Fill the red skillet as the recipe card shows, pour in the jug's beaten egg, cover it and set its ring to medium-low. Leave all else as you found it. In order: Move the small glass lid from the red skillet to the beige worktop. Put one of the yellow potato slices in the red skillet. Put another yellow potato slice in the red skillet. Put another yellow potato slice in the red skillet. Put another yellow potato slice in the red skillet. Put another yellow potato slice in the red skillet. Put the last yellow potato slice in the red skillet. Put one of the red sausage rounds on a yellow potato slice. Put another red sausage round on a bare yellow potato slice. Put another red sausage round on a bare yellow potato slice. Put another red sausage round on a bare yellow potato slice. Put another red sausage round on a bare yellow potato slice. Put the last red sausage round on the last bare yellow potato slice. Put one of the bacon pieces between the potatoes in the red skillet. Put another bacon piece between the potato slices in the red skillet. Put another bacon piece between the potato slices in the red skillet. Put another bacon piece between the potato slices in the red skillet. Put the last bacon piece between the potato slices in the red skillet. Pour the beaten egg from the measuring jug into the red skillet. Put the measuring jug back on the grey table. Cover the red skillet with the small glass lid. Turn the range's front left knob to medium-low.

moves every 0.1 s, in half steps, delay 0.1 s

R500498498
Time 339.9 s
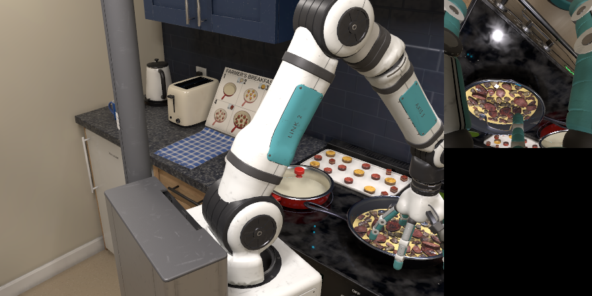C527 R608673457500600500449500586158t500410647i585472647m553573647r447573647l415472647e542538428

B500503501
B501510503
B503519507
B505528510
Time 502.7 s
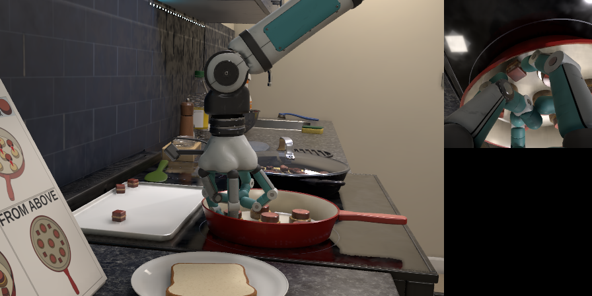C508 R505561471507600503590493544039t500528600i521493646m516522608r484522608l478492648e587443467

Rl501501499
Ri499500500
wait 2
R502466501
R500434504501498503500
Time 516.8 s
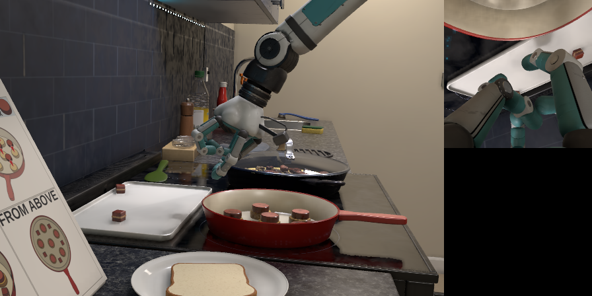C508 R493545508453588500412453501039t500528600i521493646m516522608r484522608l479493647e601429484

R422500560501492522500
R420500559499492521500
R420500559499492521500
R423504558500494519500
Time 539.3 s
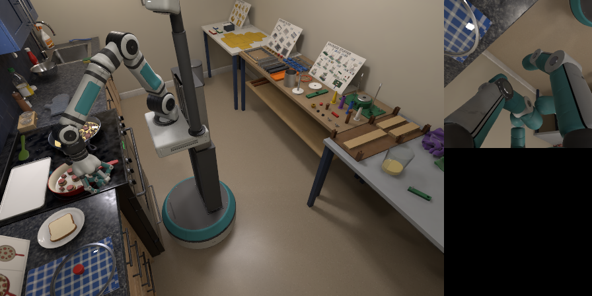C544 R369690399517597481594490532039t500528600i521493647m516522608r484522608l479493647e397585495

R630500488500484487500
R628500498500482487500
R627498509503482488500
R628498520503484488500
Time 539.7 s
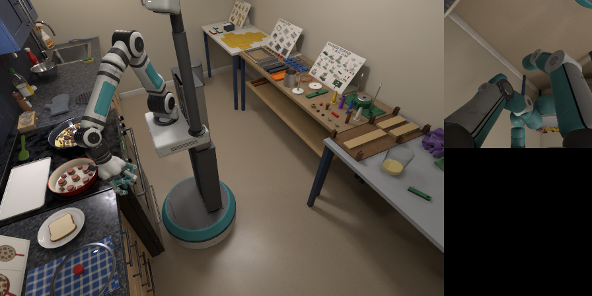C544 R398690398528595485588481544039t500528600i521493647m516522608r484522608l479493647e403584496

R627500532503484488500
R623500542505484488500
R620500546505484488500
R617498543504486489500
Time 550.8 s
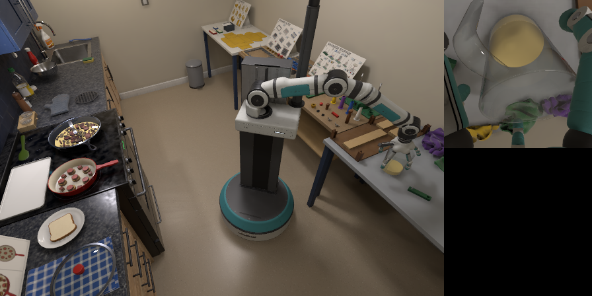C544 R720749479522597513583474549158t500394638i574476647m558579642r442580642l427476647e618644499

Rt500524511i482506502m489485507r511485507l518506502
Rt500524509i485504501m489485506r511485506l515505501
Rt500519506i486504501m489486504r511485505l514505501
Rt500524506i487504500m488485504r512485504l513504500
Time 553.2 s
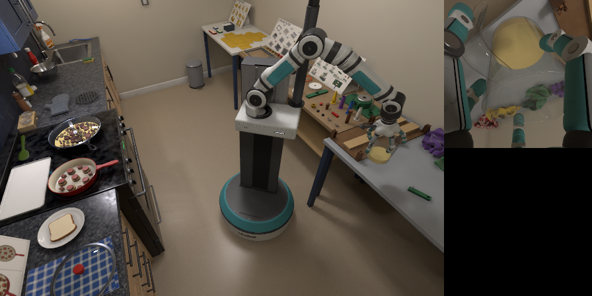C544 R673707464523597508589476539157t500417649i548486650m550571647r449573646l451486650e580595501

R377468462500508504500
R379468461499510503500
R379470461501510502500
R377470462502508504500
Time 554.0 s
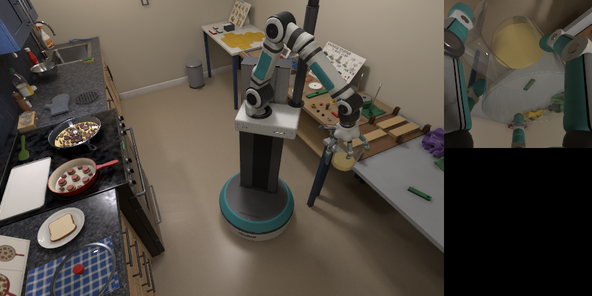C544 R619696445521598506594478525157t500417649i548486650m550571647r449573646l451486650e549583509

R383490439501510502500
R386494435501510502500
R387496433501510502500
R386498435501510502500
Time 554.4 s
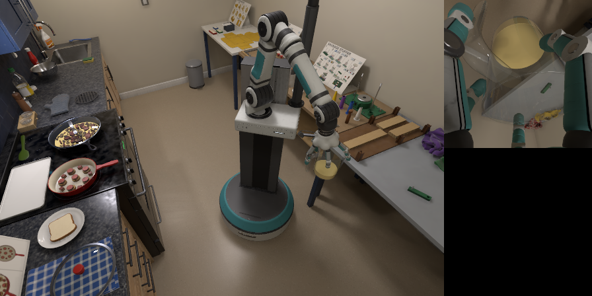C544 R594695431521598505596478518157t500417649i548486650m550571647r449573646l451486650e544582509

R383498439500510500500
R379498448500510500500
R376500456500510500500
R374500466500510500500
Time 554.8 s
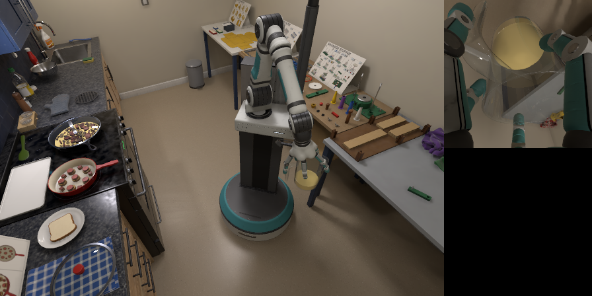C544 R571695421522597504597478511157t500417649i548486650m550571647r449573646l451486650e541583505

R371498474500510500500
R370498484500510500500
R367500492500510500500
R366500499500510500500
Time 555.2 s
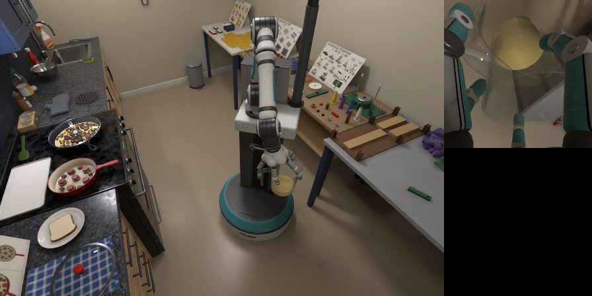C544 R540695415524597503597476503157t500417649i548486650m550571647r449573646l451486650e534584502

R368498507500510500500
R370498517500508500500
R371500527500508500500
R372500538499508498500
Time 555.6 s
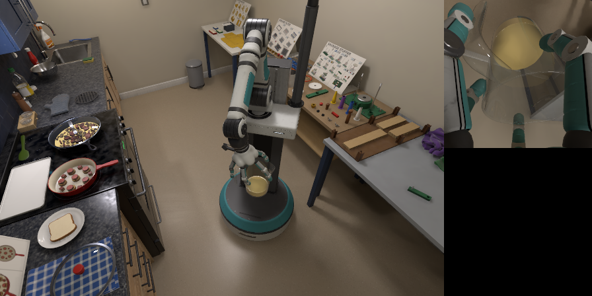C544 R511696418525597501597475496157t500417649i548486650m550571647r449573646l451486650e527584501

R375498545499508498500
R380498554500508500500
R386498558500508500500
R396498555500506500500
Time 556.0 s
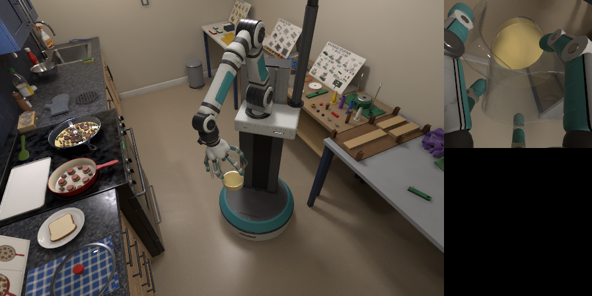C544 R485696429526597499596474490157t500417649i548486650m550571647r449573646l451486650e521585502

R405500551500506500500
R415500544499504498500
R429498537499504498500
R460498524
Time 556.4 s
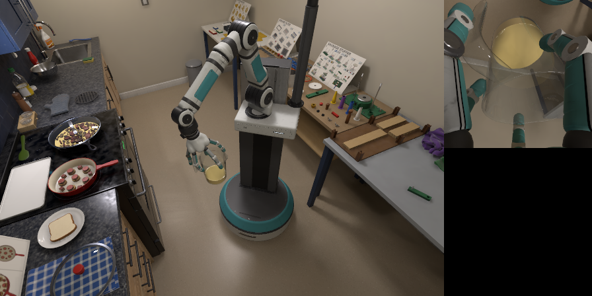C544 R467696439527596497595472487157t500417649i548486650m550571647r449573646l451486650e514586503

R489496510
R501496502
hold
hold
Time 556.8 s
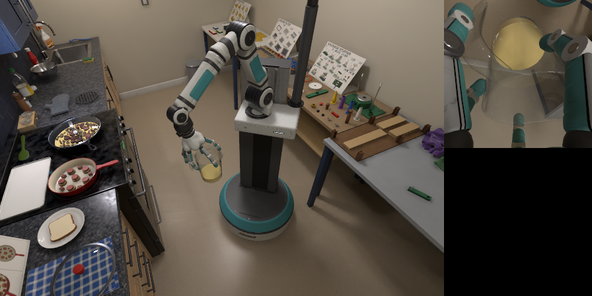C544 R465696440527596497595473487157t500417649i548486650m550571647r449573646l451486650e513587503

hold
R502496504
hold
R502496504
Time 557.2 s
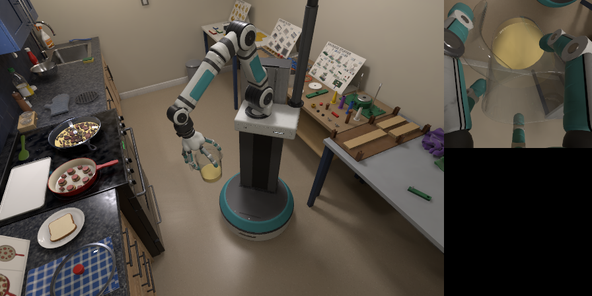C544 R465696440527596497595473487157t500417649i548486650m550571647r449573646l451486650e514586503

hold
R501496502
hold
B502498497
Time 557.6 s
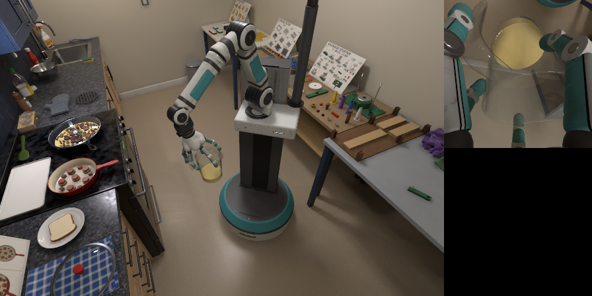C544 R465696440527596497595473487157t500417649i548486650m550571647r449573646l451486650e514586503

B506491489
B512481478
B518472467
B524463457
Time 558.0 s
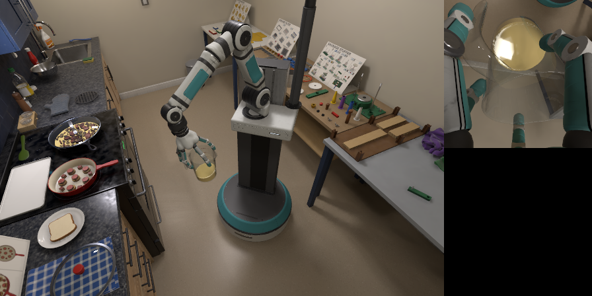C544 R451696443526596495594473481157t500417649i548486650m550571647r449573646l451486650e502587503

B528456449
B531451443
B532447438
B533445436
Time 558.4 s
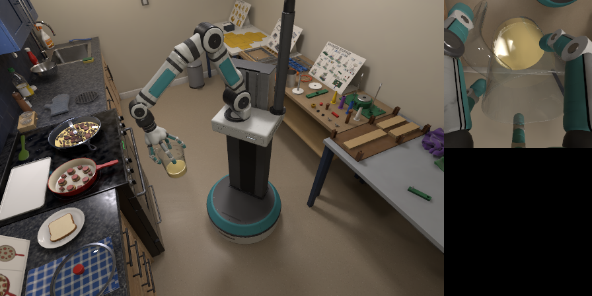C544 R411696454525596491590473465157t500417649i548486650m550571647r449573646l451486650e472587505

B533446436
B532449439
B529453444
B526458451
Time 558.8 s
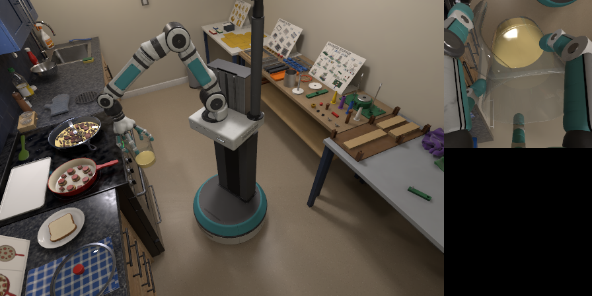C544 R370696475523596486581473448157t500417649i548486650m550571647r449573646l451486650e441586513

B522466460
B516475470
B510484481
B504494492
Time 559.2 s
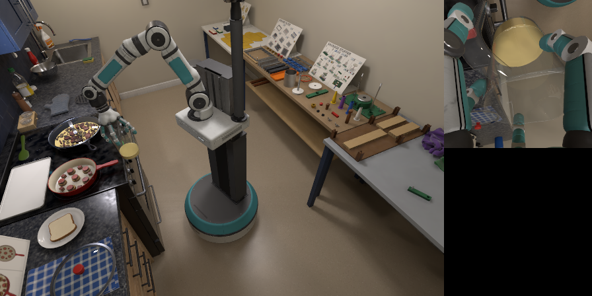C544 R351696489522596484576473441157t500417649i548486650m550571647r449573646l451486650e425586520

hold
hold
hold
hold
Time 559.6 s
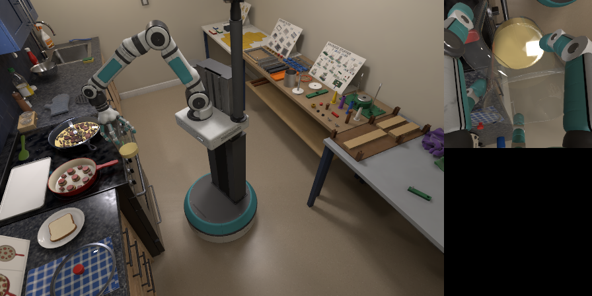C544 R352696489522596484576473441157t500417649i548486650m550571647r449573646l451486650e425586520

hold
hold
hold
R475494490502498504500
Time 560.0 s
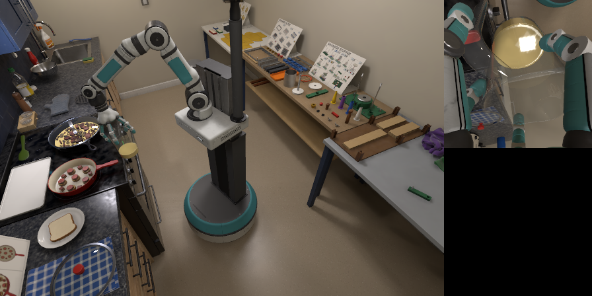C544 R351696489522596484576473441157t500417649i548486650m550571647r449573646l451486650e425586520

R446490480504494507500
R426488472503492512500
R418488469505492515500
R415486468507490519500
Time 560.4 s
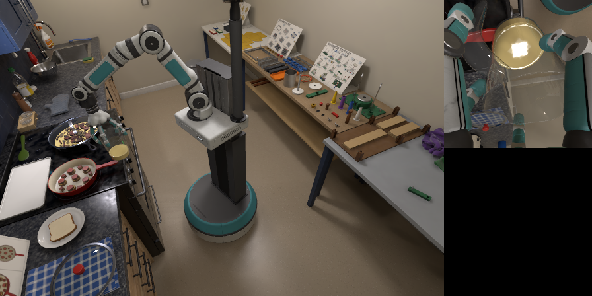C544 R336694483514598489581482444157t500417649i548486650m550571647r449573646l451486650e416591516

R416486470509490518500
R417486467509488518500
R415486468510488520500
R415486468510488520500
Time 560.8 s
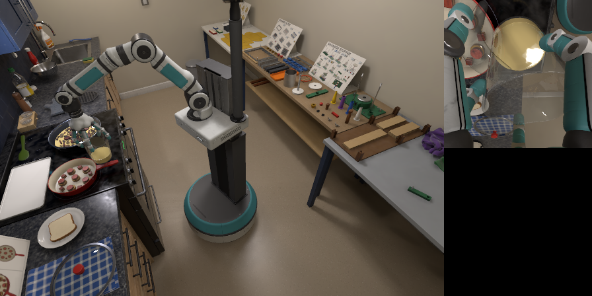C544 R316692476501600497587497451157t500417649i548486650m550571647r449573646l451486650e407597510

R415486468509488518500
R417486467509490518500
R417486467509490518500
R418486469510490515500
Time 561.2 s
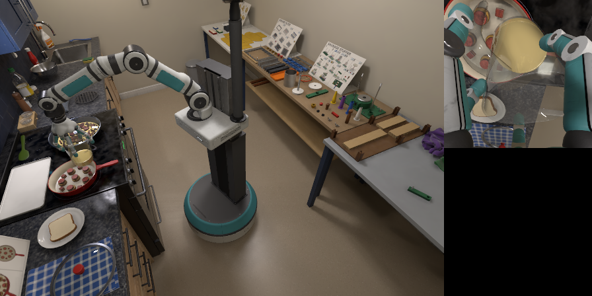C544 R299690469490599503590510458157t500417649i548486650m550571647r449573646l451486650e399604505

R422486473510492515500
R438492492509496522500
R456498510511500532500
R467498518513500536500
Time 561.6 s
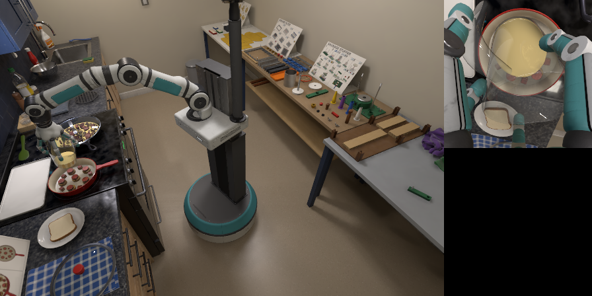C544 R281689466473595512588530464157t500417649i548486650m550571647r449573646l451486650e392614499

R470500517515500535500
R471506514514500533500
R477512511510500531500
R483510511509500527500
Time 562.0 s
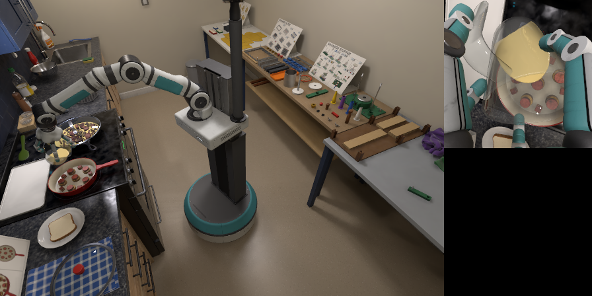C544 R274691469451584521578554468157t500417649i548486650m550572647r449574646l451486650e395612498

R488506508509500522500
R495502504506500513500
hold
hold
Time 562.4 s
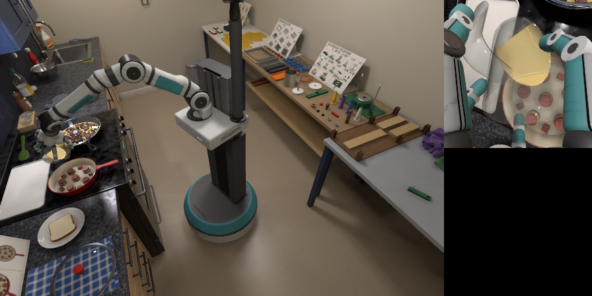C544 R272693470443578524572562470157t500418649i548486650m550572646r449574646l451486650e395611497

hold
R502496504501500502500
hold
R503496501
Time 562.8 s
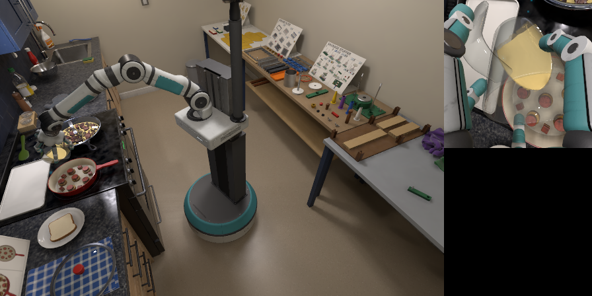C544 R272693470442578524572563470157t500418649i548486650m550572646r449574646l451486650e395611497

hold
hold
hold
hold
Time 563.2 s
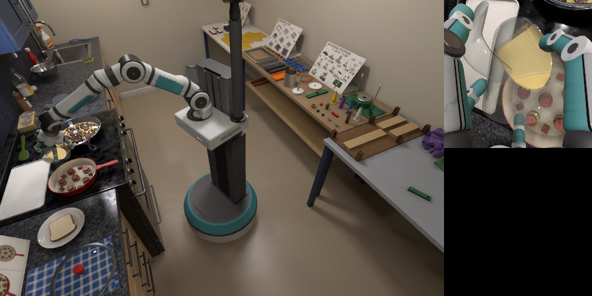C544 R272693470442578524572563470157t500418649i548486650m550572646r449574646l451486650e395611497

hold
hold
hold
R494502505504500513500
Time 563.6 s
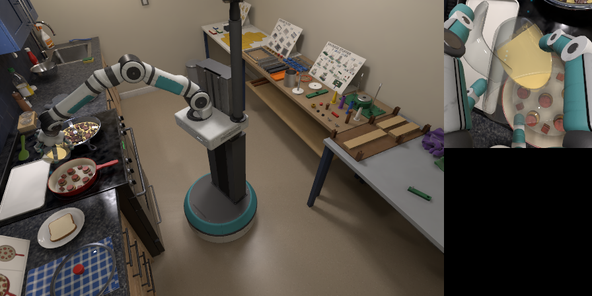C544 R272693470442578524572563470157t500418649i548486650m550572646r449574646l451486650e395611497

R488510508509498522500
R498514505509498522500
R509512500507500519500
R512508497505500515500
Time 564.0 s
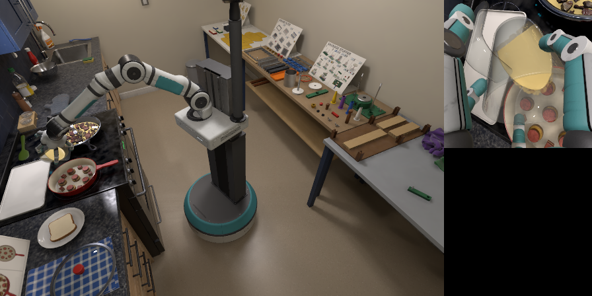C544 R270696471431567528562575475157t500418649i548486650m550572646r449574646l451486650e396611496

R510508497503500512500
R506504499504500507500
R504502500503500505500
R504500500
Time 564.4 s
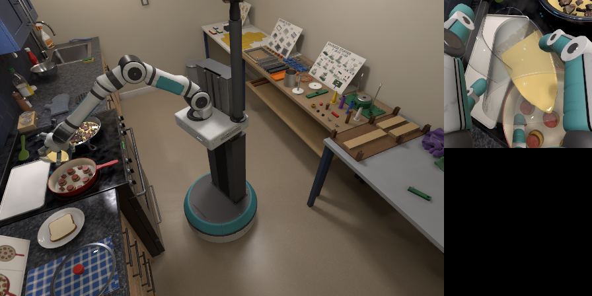C544 R271697470427562530557579477157t500418649i548486650m550572646r449574646l451486650e397611495

R504500500502500504500
R504498500503500505500
R505500502
R505500502500500504500
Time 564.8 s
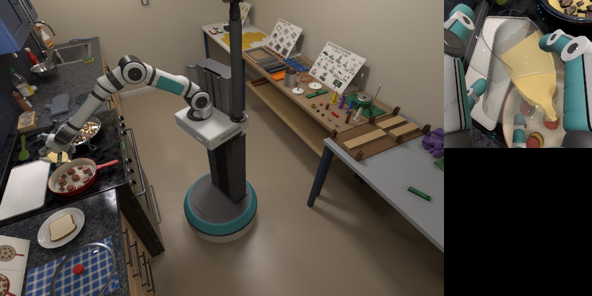C544 R272698470426560530555580478157t500418649i548486650m550572646r449574646l451486650e397611494

R504500500500500504500
R504500500503500505500
R504500500
R504500500502500504500
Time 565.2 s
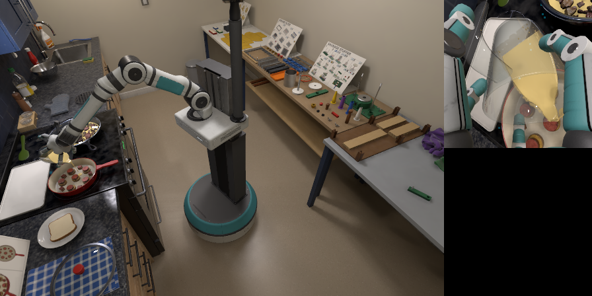C544 R272699470424557531553582478157t500418649i548486650m550572646r449574646l451486650e397611494

R505500502503500505500
R505500502503500505500
R504498500500500504500
R504498500500500504500
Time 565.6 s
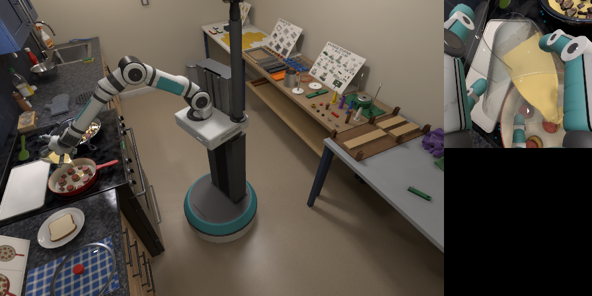C544 R273699470422555531551584479157t500418649i548486650m550572646r449574646l451486650e397611493

R504500500503500505500
R504500500503500505500
R504500500503500505500
R505500502503500505500
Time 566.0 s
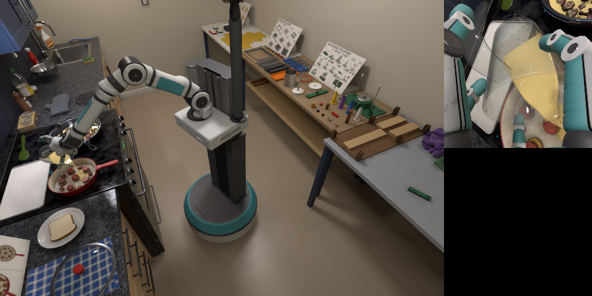C544 R274700469421552532548586481157t500418649i548486650m550572646r449574646l451486650e397612493

R507500501
R506500499501500506500
hold
R504500500503500505500
